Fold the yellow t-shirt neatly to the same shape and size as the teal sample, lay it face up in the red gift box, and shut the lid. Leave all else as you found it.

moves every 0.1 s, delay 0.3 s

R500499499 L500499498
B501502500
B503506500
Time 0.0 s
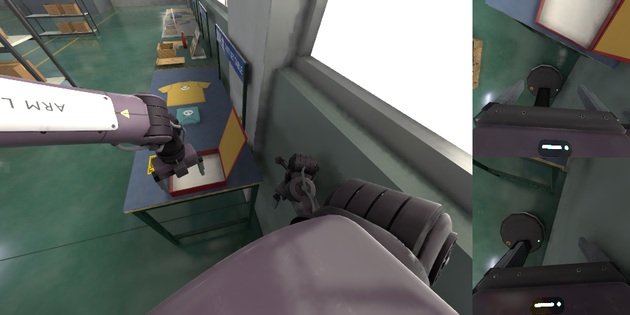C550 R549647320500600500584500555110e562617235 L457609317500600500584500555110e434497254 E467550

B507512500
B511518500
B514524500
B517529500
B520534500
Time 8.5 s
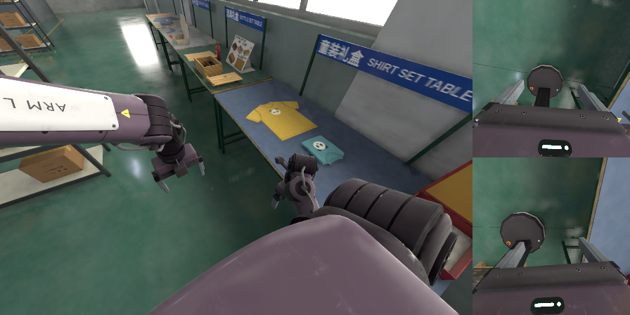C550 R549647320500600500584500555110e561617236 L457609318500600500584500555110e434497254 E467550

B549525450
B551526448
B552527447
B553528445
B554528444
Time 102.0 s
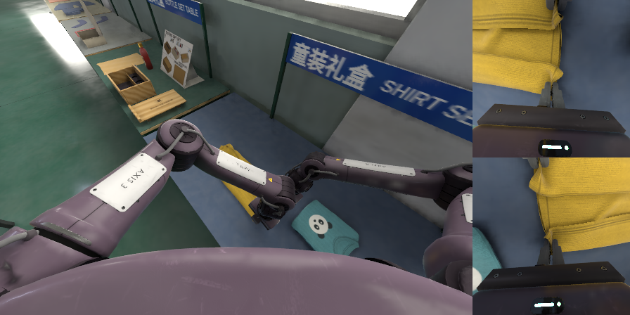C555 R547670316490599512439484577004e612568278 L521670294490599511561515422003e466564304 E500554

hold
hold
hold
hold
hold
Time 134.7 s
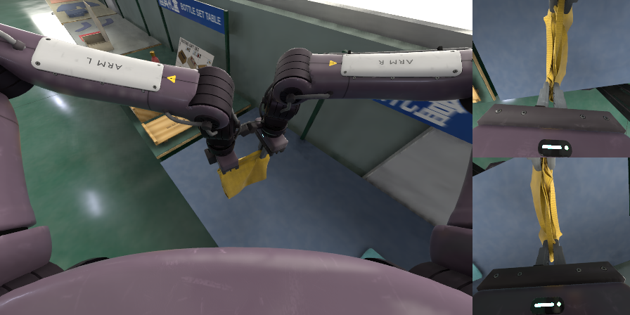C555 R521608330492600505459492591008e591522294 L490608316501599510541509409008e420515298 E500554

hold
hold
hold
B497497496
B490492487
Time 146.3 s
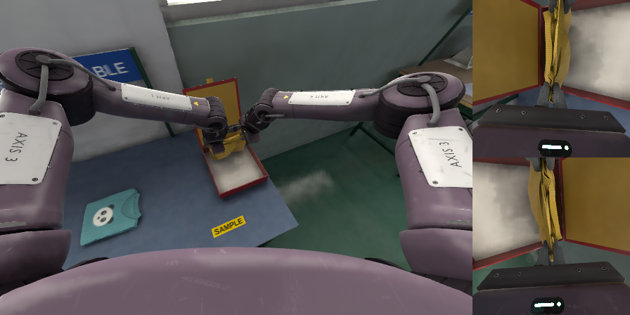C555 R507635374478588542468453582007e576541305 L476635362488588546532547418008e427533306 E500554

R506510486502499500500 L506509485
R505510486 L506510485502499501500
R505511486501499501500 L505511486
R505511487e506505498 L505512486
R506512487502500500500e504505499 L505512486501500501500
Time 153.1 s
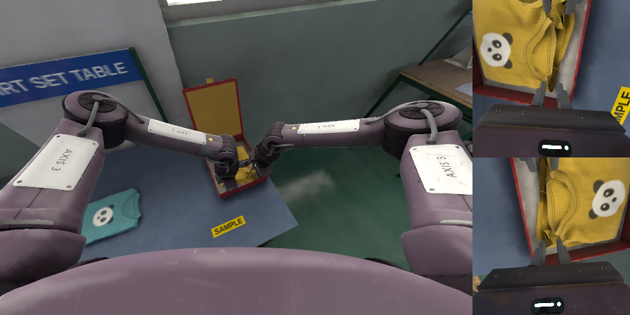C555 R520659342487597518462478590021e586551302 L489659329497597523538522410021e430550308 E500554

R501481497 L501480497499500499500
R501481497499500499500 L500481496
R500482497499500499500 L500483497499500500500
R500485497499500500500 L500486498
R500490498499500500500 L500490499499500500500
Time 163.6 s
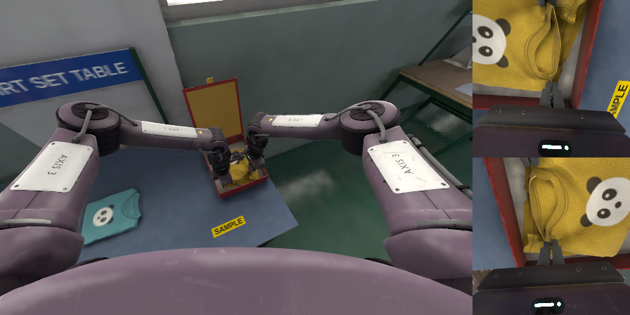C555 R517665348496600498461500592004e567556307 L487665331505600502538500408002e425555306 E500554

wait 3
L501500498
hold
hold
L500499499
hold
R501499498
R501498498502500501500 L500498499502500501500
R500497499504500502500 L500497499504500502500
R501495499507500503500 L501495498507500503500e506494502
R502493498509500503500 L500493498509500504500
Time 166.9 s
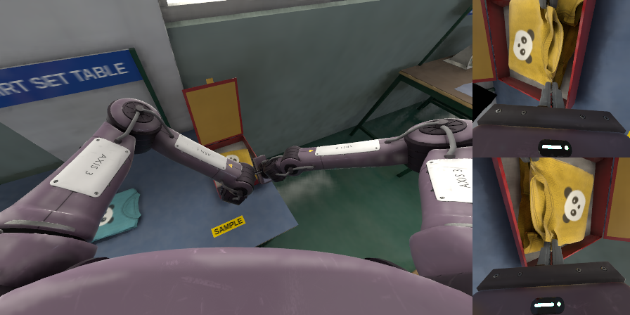C555 R519659346474582551468443576003e597556295 L488660328484582555531557424002e445555309 E500554

hold
hold
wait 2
L500499497
R500500499 L500498496499500500500
R500500498 L501498495
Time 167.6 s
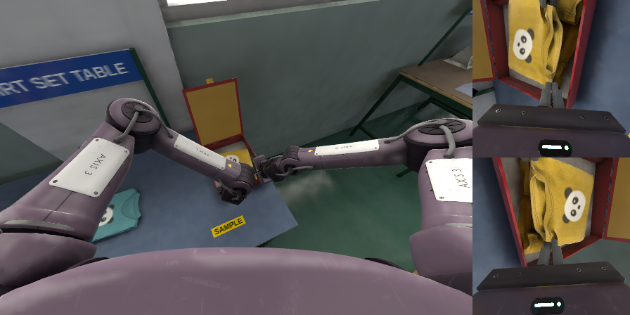C555 R518659346474582551468443576003e597556295 L487660328484582555531557424002e444555309 E500554

L501498495499499499500
R500499498 L501499495499500499500
L500499496499500499500
R500499499 L500499497499500500500
hold
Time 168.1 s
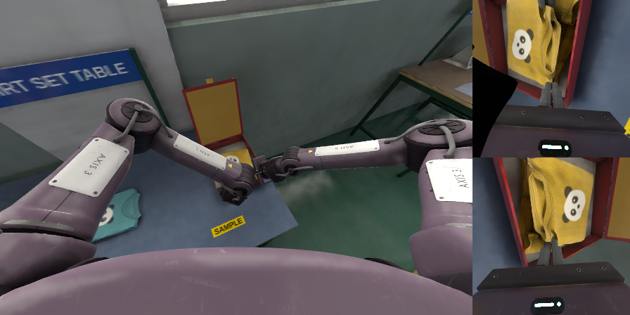C555 R519660346474582551468443576003e597556295 L488659326484583553532555423002e444555309 E500554

hold
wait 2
R499500498500500500524 L499499499500500500514
R500501497
L498498500
R500500497
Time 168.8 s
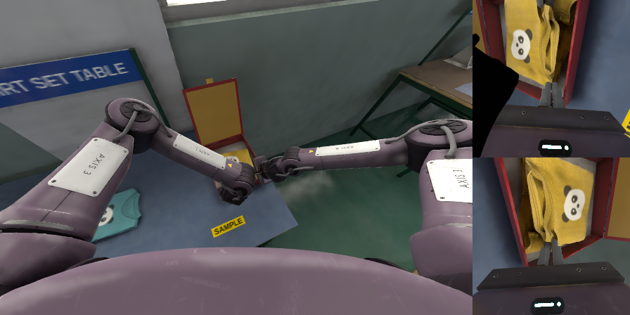C555 R519659346474582551468443576003e597556295 L488659326484584552532554422002e444555309 E500554

R500500497 L499499500
R500501497 L499499500
hold
hold
hold
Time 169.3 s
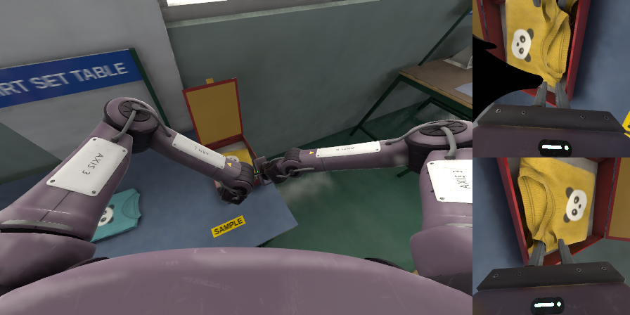C555 R519660345474582550468443576027e598557294 L488659326484584552532554422016e444555309 E500554

hold
R499499499500500500490 L500496497500500499514
R500499499 L501493494
R500500498498500499500 L501489492500501498500
R501501497497500498500 L502485491500502497500
R500500497496500498500 L501482494500502496500
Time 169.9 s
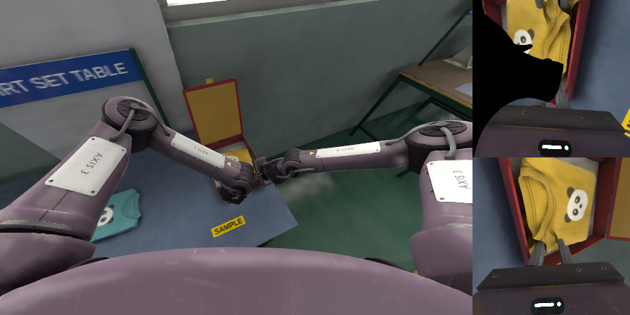C555 R519660344474582550468443576027e598557294 L488658326485584552532554422016e443555309 E500554

R500501497496500498500 L501481497500502495500
R500501498496500498500 L501481499501503494500
R500501498496500499500 L501480500501504494500
R500501499497500499500 L500480502500504493500
R500502499497500498500 L500479503500504493500e472483495
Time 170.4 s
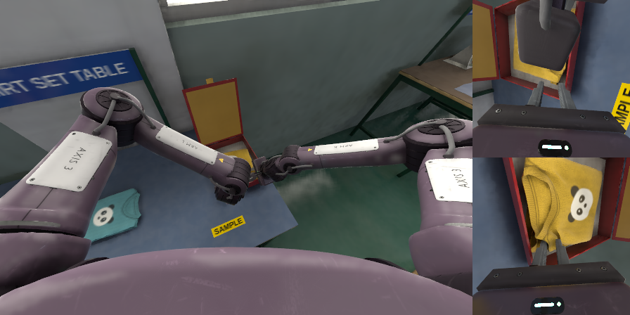C555 R520661344476586545467449579017e597556295 L489649323493585552533552421030e438550309 E500554

R499501499496500498500 L500479505501503493500e474483493
R500501500496500498500 L499481506501503494500
L499486505500503495500
R500500499499500499500 L499491503500502497500
L499495501
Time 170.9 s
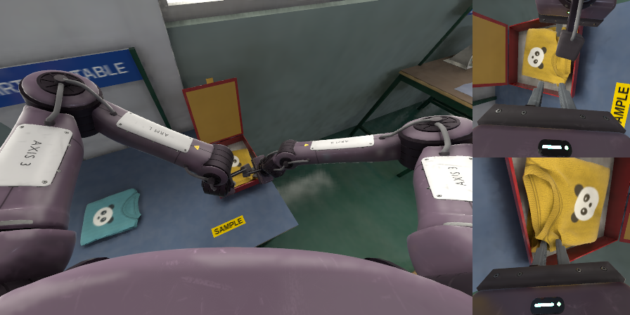C555 R520662344478590539465456583017e595556297 L490638326507584553534548419030e425541307 E500554

hold
R500500499 L500499499
L500499499500500499500
hold
L499500499500500500500
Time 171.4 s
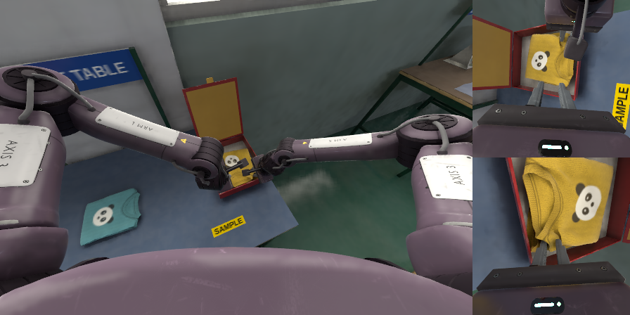C555 R520662344479591537465458584017e594556297 L489634327511584553534547419030e418538305 E500554

R500499499500500500482
R500500498
hold
R500501497
R501501497
hold
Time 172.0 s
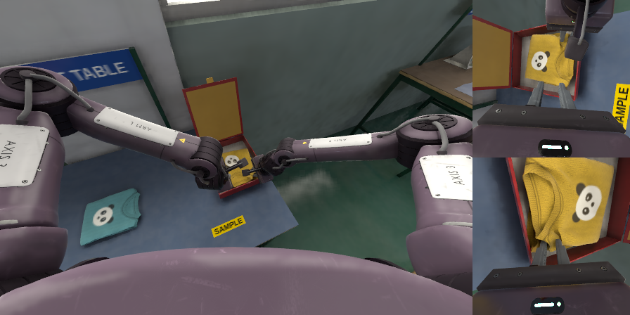C555 R520662344479591537465458584017e594556297 L489635327512584553534547418030e418538304 E500554

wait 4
R500499499
hold
hold
hold
R500497498
R501495498499500500500
R501494497
R502493495499500499500
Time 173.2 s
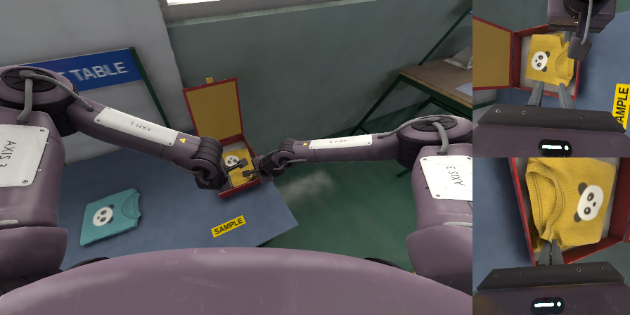C555 R521663343479591537465458584002e594556297 L489635327512584553534547418030e418538304 E500554

R503493494498500499500
R503494494497500499500
R502496494
R501497495499500499500
R501498496
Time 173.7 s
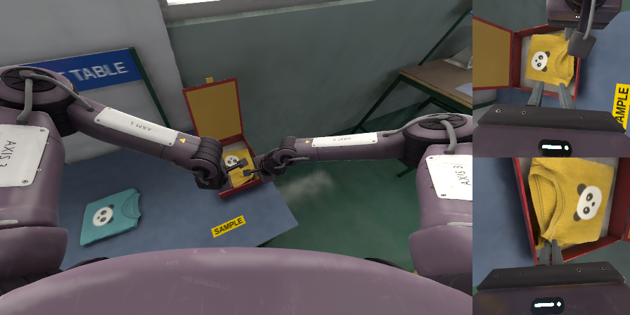C555 R522660341480592534465461585002e596554296 L489635327512584553534547418030e418538304 E500554

hold
hold
hold
R499499500500500500513
hold
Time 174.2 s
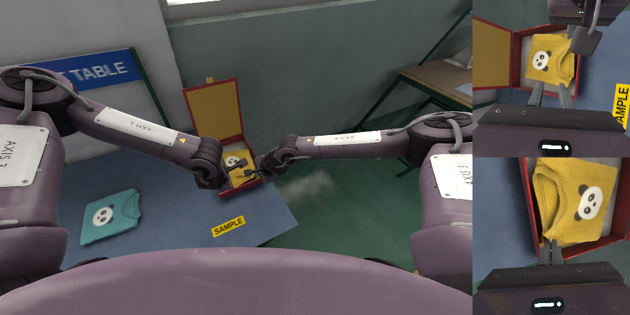C555 R523659339481593533464462585002e596553296 L489635327512584553534547418030e418538304 E500554

R499499500
R499499501e496497503
hold
hold
hold
hold
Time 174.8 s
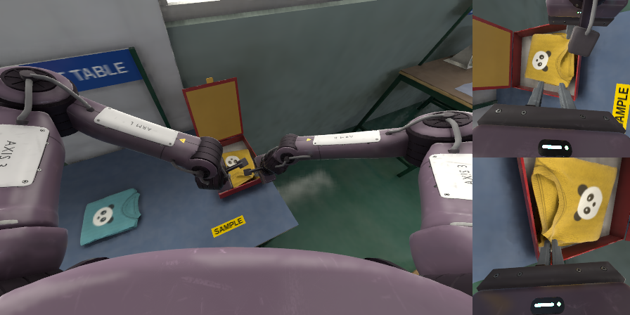C555 R522659340481593533464462585009e595553297 L489635327512584553534547418030e418538304 E500554

R501494498
R501489497499499501500
R502486497499499502500
R503485497
R503486497500500501500
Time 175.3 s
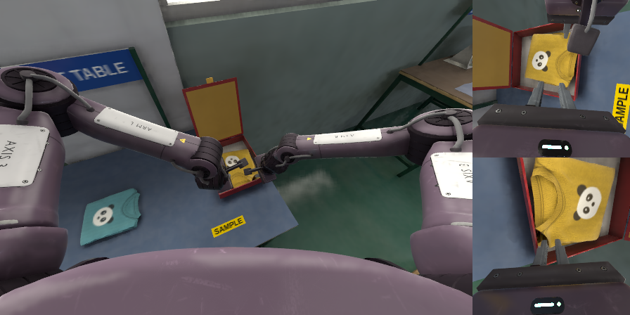C555 R522657340481593533464462585015e596552297 L489635327512584553534547418030e418538304 E500554

R501488497499499501500
L500499499
hold
R500499499
R500499499
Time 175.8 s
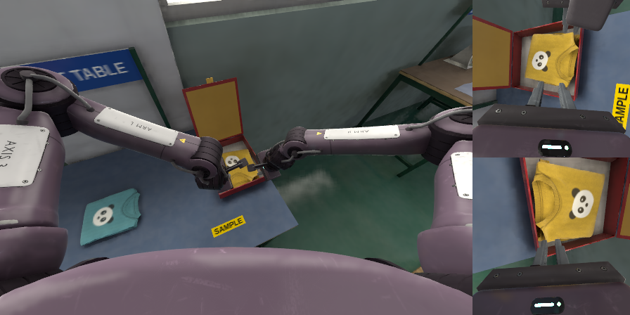C555 R524650339478593531464463586015e600548294 L489635327512584553534547418030e418538305 E500554

L500499499500500500512
L499500502499500499500
L498502507498501499500
L497504513496502498500
L497506518495502497500
L498508523493503496500e486502494
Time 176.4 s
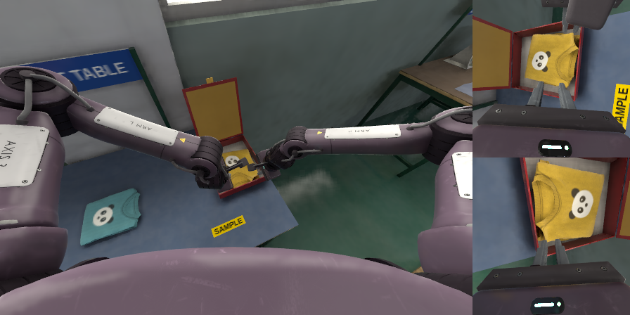C555 R524650339478593531464463586015e600548294 L489635328512584553534546418030e417538304 E500554

L498509527492503496500e492503497
L499509529492503496500e495505498
L501510527491503495500e500509501
L502511526491503495500e505508503
L503512526492503496500e510509505
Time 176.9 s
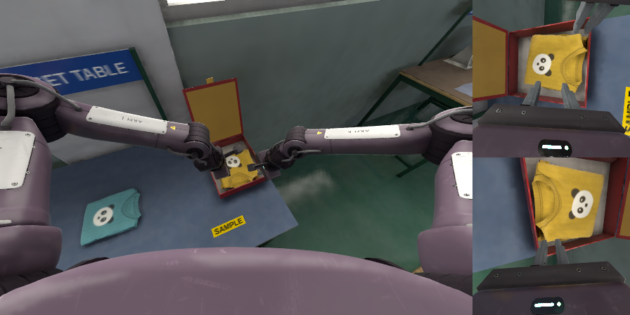C555 R524651339478593531464463586015e600549294 L488640341519589541532533411042e410540302 E500554

L505512526492503496500
L505513525492503497500
L506514524493503498500
L507515524493503498500
L508516524492503498500
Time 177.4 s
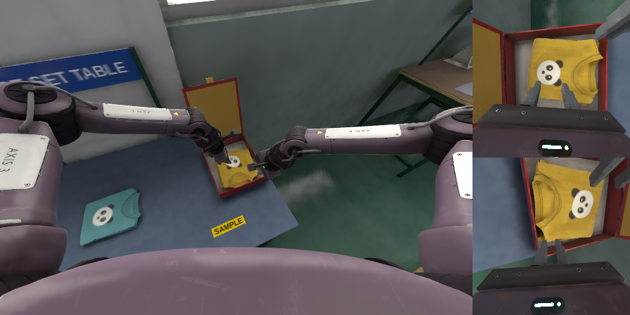C555 R524650339478593531464463586015e600548294 L490646356529593524529515405042e416545304 E500554

L508517523493502498500
L507515520494502498500
L506512516495502498500
L505508511497501499500
L503505506498500499500
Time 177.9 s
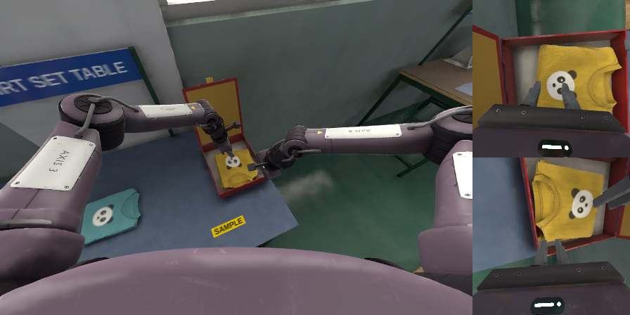C555 R524650339478593531464463586015e600548293 L494654368532594510524502403042e430553308 E500554

L501501502
L499500499500500500500
hold
L499499498
hold
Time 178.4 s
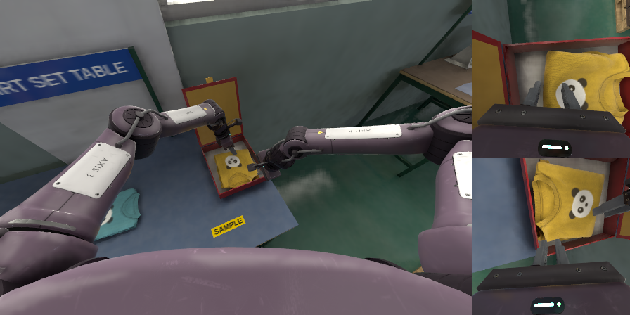C555 R524650339478593531464463586015e600548293 L497659374535594502522494403042e443559308 E500554

hold
L500498497
hold
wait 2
L499502498
L499505498
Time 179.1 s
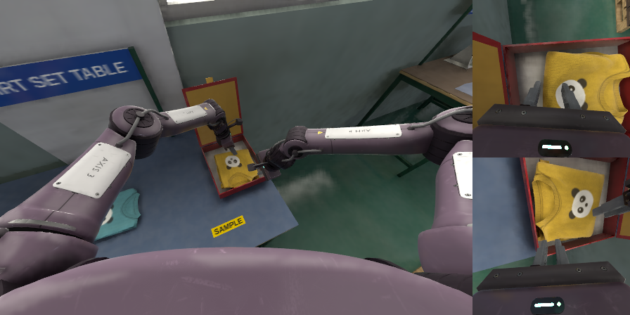C555 R524650339478593531464463586015e600548293 L497659374535594503522495403042e444559308 E500554

L500508497
L500509497
L499510497
L499510497
L499508498
L499506498
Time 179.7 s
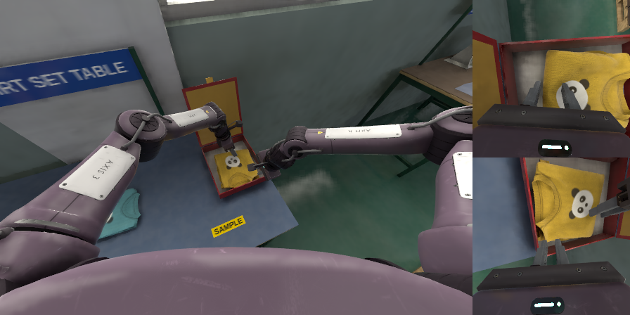C555 R524650339478593531464463586015e600548293 L497663374535594503522495403042e446563307 E500554

L499503498
hold
hold
hold
hold
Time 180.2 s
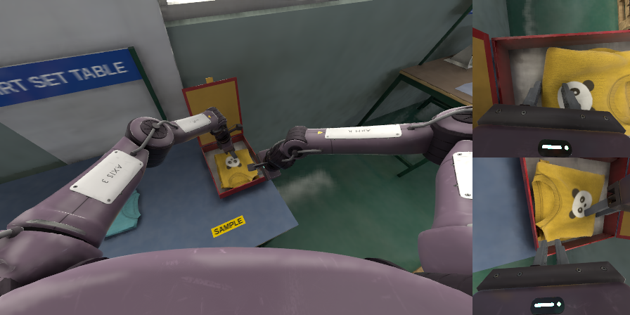C555 R524650339478593531464463586015e600548293 L497667374535594503522495403042e449566306 E500554

L499499495500500500460
L499499494500500500460
L499499494500500500460
L499499494501500500490
L499500495501500500490
L500500497500500500495
hold
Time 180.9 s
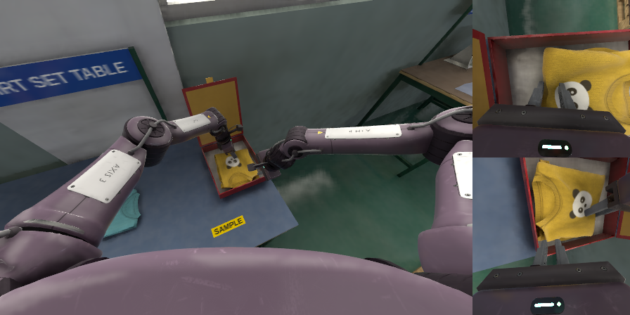C555 R524650339478593531464463586015e600548293 L497667373535594502522494403022e447565307 E500554

hold
L499499498
hold
hold
hold
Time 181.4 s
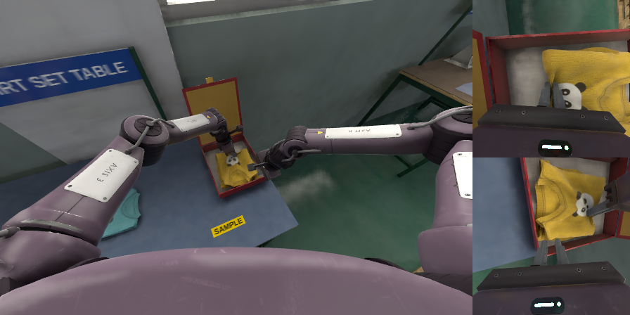C555 R524650339478593531464463586015e600548294 L498667373534594503522495403004e446565307 E500554

hold
L498499499501499500500
L497499500502499500500
L496498501504498501500
L495497503505497502500
L494497504505497502500
L494497504506496501500
L494497505506496501500
